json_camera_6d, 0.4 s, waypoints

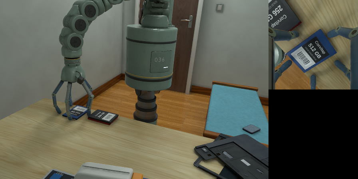R -245 86 876, -5 93 37, -92 -18 33, 113, tips 0 -62 191, 59 -19 191, 36 50 191, -37 51 191, -59 -19 192. Camera 429, 4 -93 -37
{"arm": {"position": [-0.245, 0.086, 0.876], "rotation": [-0.378, 0.329, -0.865, -0.925, -0.182, 0.334], "gripper": 0.113, "thumb": [0.000, -0.062, 0.191], "index": [0.059, -0.019, 0.191], "middle": [0.036, 0.050, 0.191], "ring": [-0.037, 0.051, 0.191], "little": [-0.059, -0.019, 0.192]}}

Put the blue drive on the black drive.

{"arm": {"position": [-0.244, 0.090, 0.877], "rotation": [-0.378, 0.330, -0.865, -0.925, -0.182, 0.335], "gripper": 0.104, "thumb": [0.000, -0.057, 0.191], "index": [0.053, -0.017, 0.191], "middle": [0.033, 0.045, 0.191], "ring": [-0.033, 0.046, 0.191], "little": [-0.054, -0.017, 0.191]}}
